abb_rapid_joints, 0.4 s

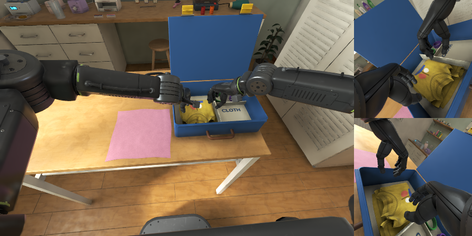R joints 95 62 -106 111 80 -37 24, 524 -184 118, -2 15 -99, 85 53 6, 23, tips 12 22 104, 18 57 105, 4 57 105, -11 57 102, -23 59 92. L joints 97 17 -107 104 51 -57 83, 515 -68 119, 3 -10 -99, -93 37 -7, 23, tips 12 -21 105, 18 -57 105, 3 -57 105, -10 -58 102, -23 -59 92. Torso joints 679. Base. Camera 129 -7 543, 62 -5 -79, -8 -100 0
T_ROB_R: MoveAbsJ [94.9,61.8,-105.9,110.9,79.8,-37.5,24.2], vmax, fine, tool0;
T_ROB_R: g_MoveTo 22.7;
T_ROB_R: Set_thumb [12.4,21.8,104.3];
T_ROB_R: Set_index [17.7,57.0,105.5];
T_ROB_R: Set_middle [3.5,57.2,105.3];
T_ROB_R: Set_ring [-10.8,57.4,102.3];
T_ROB_R: Set_little [-22.9,59.2,91.7];
T_ROB_L: MoveAbsJ [96.9,17.4,-106.9,104.2,51.1,-57.1,83.5], vmax, fine, tool0;
T_ROB_L: g_MoveTo 23.1;
T_ROB_L: Set_thumb [12.0,-21.4,104.7];
T_ROB_L: Set_index [18.0,-57.2,105.4];
T_ROB_L: Set_middle [3.3,-57.0,105.5];
T_ROB_L: Set_ring [-10.5,-57.6,102.4];
T_ROB_L: Set_little [-23.1,-59.1,91.5];
Set_torso [679.5];
Set_base [0.0,0.0,0.0];

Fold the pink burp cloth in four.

T_ROB_R: MoveAbsJ [95.3,62.6,-104.0,107.1,92.3,-38.6,9.4], vmax, fine, tool0;
T_ROB_R: g_MoveTo 23.7;
T_ROB_R: Set_thumb [12.6,22.1,104.3];
T_ROB_R: Set_index [17.7,57.2,105.4];
T_ROB_R: Set_middle [3.6,57.3,105.3];
T_ROB_R: Set_ring [-10.8,58.2,102.3];
T_ROB_R: Set_little [-22.9,59.5,91.7];
T_ROB_L: MoveAbsJ [97.8,19.8,-106.2,104.3,54.1,-53.1,77.9], vmax, fine, tool0;
T_ROB_L: g_MoveTo 23.5;
T_ROB_L: Set_thumb [12.2,-21.0,104.7];
T_ROB_L: Set_index [18.0,-56.5,105.4];
T_ROB_L: Set_middle [3.3,-57.4,105.5];
T_ROB_L: Set_ring [-10.5,-57.7,102.3];
T_ROB_L: Set_little [-23.1,-59.7,91.5];
Set_base [0.0,0.1,0.0];
